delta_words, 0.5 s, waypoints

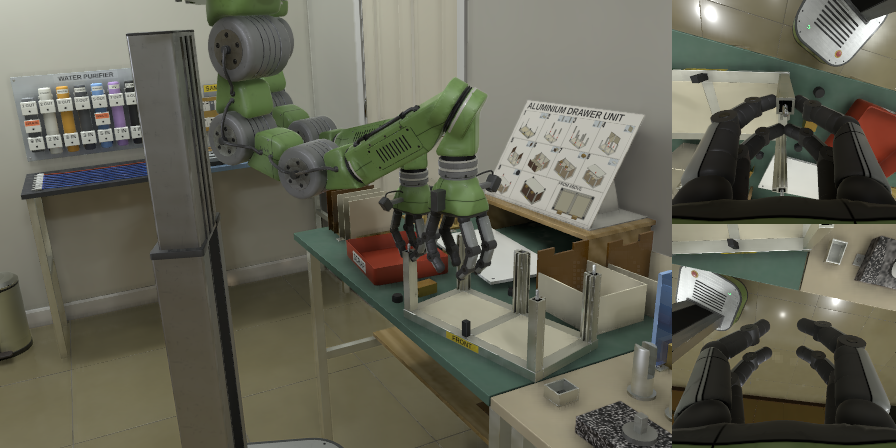R 176 385 949, 0 100 0, 58 0 -82, 29, tips 18 -23 147, 18 23 147, -18 23 147, -18 -23 146. L 141 471 1252, 0 100 1, -58 -1 81, 14, tips 18 16 147, 18 -14 147, -18 -6 143, -18 7 144. Base. Camera 621, -2 30 95, 100 6 0

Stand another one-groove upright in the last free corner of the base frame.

R down 1 tipaway 0 open 1t500500500i500500500m500500500r500500500 L down 1 tipaway 0 open 3t500502500i500498500m500499500r500501500 B500500500
